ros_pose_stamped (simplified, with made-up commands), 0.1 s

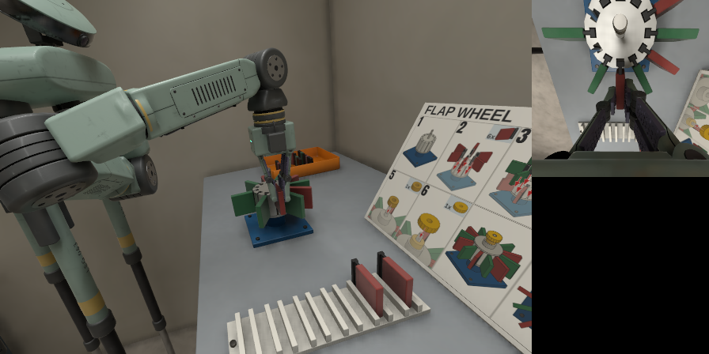R 572 -195 131, 0 -1 -100, 100 0 0, 11. Base. Camera 465 -685 349, 16 93 -34, 97 -22 -14
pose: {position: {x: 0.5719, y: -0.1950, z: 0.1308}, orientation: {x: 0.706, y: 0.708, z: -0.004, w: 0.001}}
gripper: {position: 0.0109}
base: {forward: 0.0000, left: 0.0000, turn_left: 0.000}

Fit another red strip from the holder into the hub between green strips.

pose: {position: {x: 0.5719, y: -0.1950, z: 0.1252}, orientation: {x: 0.706, y: 0.708, z: -0.003, w: 0.000}}
gripper: {position: 0.0001}
base: {forward: 0.0001, left: 0.0001, turn_left: 0.000}
